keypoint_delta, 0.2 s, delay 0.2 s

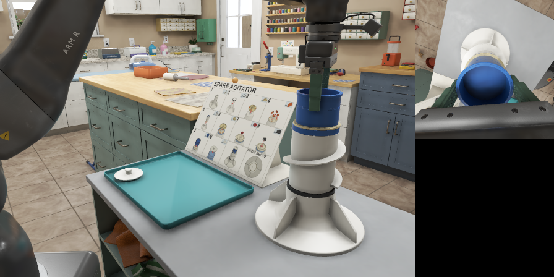R 232 138 666, 1 100 1, -45 1 -89, 91. Base. Camera 437, -1 31 95, 100 2 0

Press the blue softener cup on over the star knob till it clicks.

R500516499494501492503500509 B500500500
